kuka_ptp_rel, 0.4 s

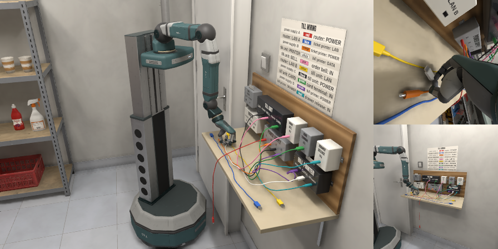R joints 15 80 101 -41 -25, 536 -129 884, 2 -27 -96, 100 8 0, 0, tips 17 38 106, 19 52 108, 7 44 66. Torso joints 936. Base. Camera 1194 -1406 1664, -53 74 -41, 82 57 -3

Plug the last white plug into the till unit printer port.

PTP_REL {A1 1.34, A2 -0.46, A3 -0.92, A4 3.71, A5 14.24}
